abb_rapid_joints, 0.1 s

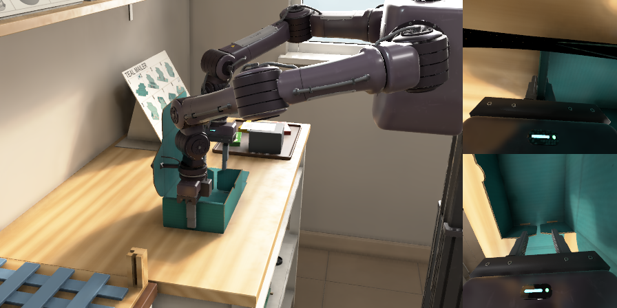R joints 88 20 -108 73 -70 5 53, 547 -98 947, 1 4 -100, 100 2 1, 49. L joints 79 22 -105 68 -68 -3 138, 541 130 885, 0 0 -100, 2 -100 0, 10. Torso joints 834. Base. Camera 184 1294 1534, 21 -91 -36, -97 -23 2
T_ROB_R: MoveAbsJ [88.1,19.8,-108.0,72.9,-69.5,4.5,53.2], vmax, fine, tool0;
T_ROB_R: g_MoveTo 49.1;
T_ROB_L: MoveAbsJ [78.7,21.8,-104.7,68.0,-68.3,-3.0,138.3], vmax, fine, tool0;
T_ROB_L: g_MoveTo 9.7;
Set_torso [834.1];
Set_base [0.0,0.0,0.0];

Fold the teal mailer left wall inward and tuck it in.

T_ROB_R: MoveAbsJ [87.5,19.5,-108.4,72.3,-69.3,4.6,53.0], vmax, fine, tool0;
T_ROB_R: g_MoveTo 49.9;
T_ROB_L: MoveAbsJ [77.9,21.4,-105.1,66.8,-67.6,-2.9,137.6], vmax, fine, tool0;
T_ROB_L: g_MoveTo 7.0;
Set_torso [832.6];
Set_base [-0.1,0.0,0.0];
